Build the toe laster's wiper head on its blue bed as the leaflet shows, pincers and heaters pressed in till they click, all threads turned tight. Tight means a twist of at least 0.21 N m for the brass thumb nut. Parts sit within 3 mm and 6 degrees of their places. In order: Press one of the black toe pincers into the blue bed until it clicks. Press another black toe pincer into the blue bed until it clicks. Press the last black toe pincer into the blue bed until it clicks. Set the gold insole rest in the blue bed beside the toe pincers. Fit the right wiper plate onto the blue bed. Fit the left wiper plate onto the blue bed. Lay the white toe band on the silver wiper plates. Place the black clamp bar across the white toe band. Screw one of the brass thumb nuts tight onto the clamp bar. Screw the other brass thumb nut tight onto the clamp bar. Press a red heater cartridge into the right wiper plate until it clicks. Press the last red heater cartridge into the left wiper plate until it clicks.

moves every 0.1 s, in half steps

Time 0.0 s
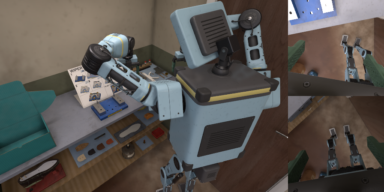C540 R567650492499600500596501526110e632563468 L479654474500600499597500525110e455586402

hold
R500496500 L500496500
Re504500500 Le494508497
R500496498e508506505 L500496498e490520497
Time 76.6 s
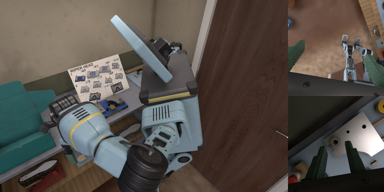C540 R538716625531595503528493404034e567647563 L443653342501600500504500600110e504599294

R500544504
hold
hold
hold
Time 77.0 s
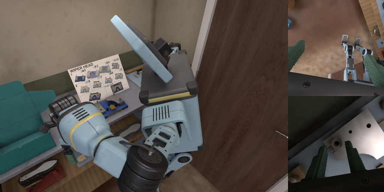C540 R538719625532595503528494404034e565648564 L443653341501600500504500600110e504599294

R506510499500496502500
R512522499500494502500
R512526499
R510524501500498500500
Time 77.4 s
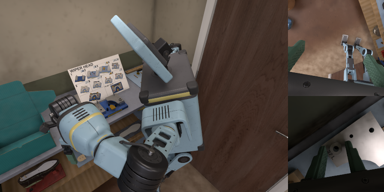C540 R540723625531595504531494405034e566649563 L443653341501600500504500600110e504599294

R506514501
hold
R500500500
R500500500500500500466
hold
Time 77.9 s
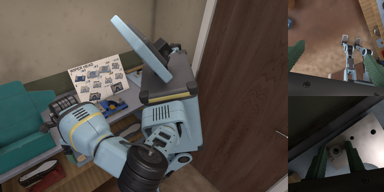C540 R541725625531595504531494405027e566649563 L443653341501600500504500600110e504599294

hold
hold
hold
hold
R500478500
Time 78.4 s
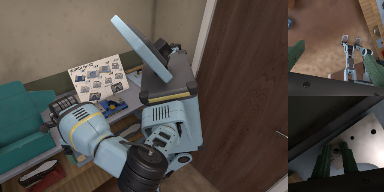C540 R541725625531595504531494405020e566649563 L443653341501600500504500600110e504599294

R498454500
R497424494498498502500
R491402485496494502500e519484494
R483398472494486501500
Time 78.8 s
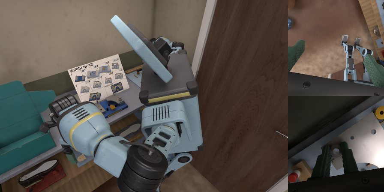C540 R539707623529595504534494406020e570646562 L443653342501600500504500600110e504599294

R470408459492478501500
R458434440488470503500
R447460422485460507500e519476490
R442482414483456508500e517478490
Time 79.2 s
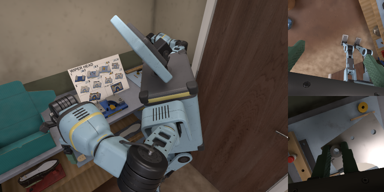C540 R530695609525597504557489419020e575641559 L443653342501600500504500600110e504599294

R441494410483454506500e511474493
R439498408483452506500e504482496
R437500407485452509500
R437500407485452509500
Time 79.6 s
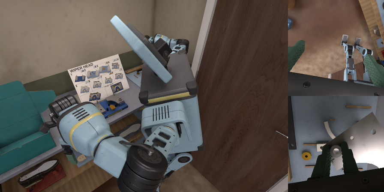C540 R517695590518598503583487445020e577638558 L443653342501600500504500600110e503599294

R439498408487450509500
R439498408487450509500e483510510
R437498407487452509500e477514514
R437500407489452509500e468510517
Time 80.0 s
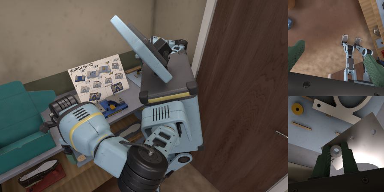C540 R505695573511599501596489475020e574640560 L443653342501600500504500600110e504599294

R439500408491450507500e462508520
R439498408493450507500e453506524
R439498410493452509500e447506523
R439496410493452509500e442506522
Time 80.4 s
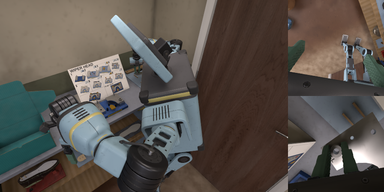C540 R490695551503600499599497517020e566641564 L443653342501600500504500600110e504598294

R441498408495450510500e433506524
R439498410497450510500e419504522
R439496410497452510500
R443500408497452508500
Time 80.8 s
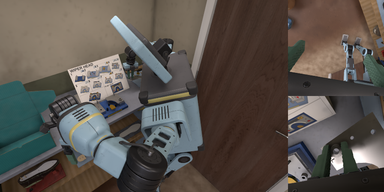C540 R477695531496600497585505552020e549642569 L443653342501600500504500600110e503599294

R439494410499452510500
R440498412501452510500
R441498410503452512500
R441496410503452510500
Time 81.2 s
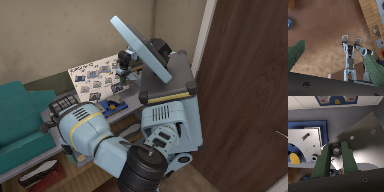C540 R463695512488599495560511579020e526643570 L443653342501600500504500600110e503599294

R440496412503452510500e386498479
R440496412505452513500e388494471
R440496412507452513500e389496461
R441498410507452511500e390502453
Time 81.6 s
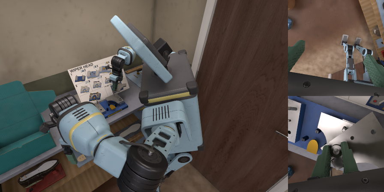C540 R450695493482598493527512596020e502643564 L443653341501600500504500600110e503599294

R441496410507452513500e397500444
R442498412509452513500e404500438
R440496412511454513500e410498435
R442500416511456513500e418500432
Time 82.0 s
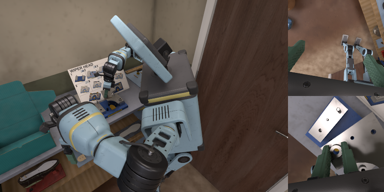C540 R437695473475596492490506599020e481643551 L443653342501600500504500600110e503599294

R447506422511458513500e432500435
R463522446507470511500e456508453
R479534470505484507500e475514471
R491526489504494502500e489512487
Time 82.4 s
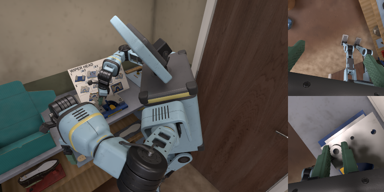C540 R430701462471595491471500596020e470645541 L443653341501600500504500600110e503599294

Re496502496
R500496502
hold
hold
hold
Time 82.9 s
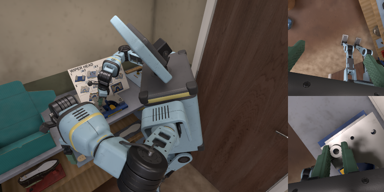C540 R430701462471595491471500596020e470646540 L443653341501600500504500600110e504599294

hold
R500496502
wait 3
R500502502504500502500
R498510502
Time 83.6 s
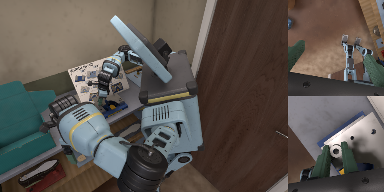C540 R429702463470595492471499596020e470646540 L443653341501600500504500600110e504599294

R498512500
R500510500
hold
hold
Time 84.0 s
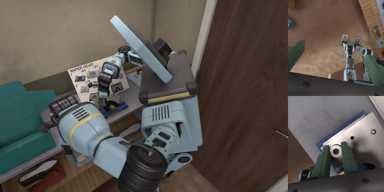C540 R429704463470595492471499596020e470647540 L443653341501600500504500600110e503599294

R500496500502500500500
hold
R500498500
R500506502
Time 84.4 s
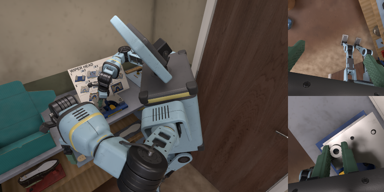C540 R429705463470595492471499596020e469647540 L443653341501600500504500600110e503599294

R500516502
R500516500
R500510500
R502506500
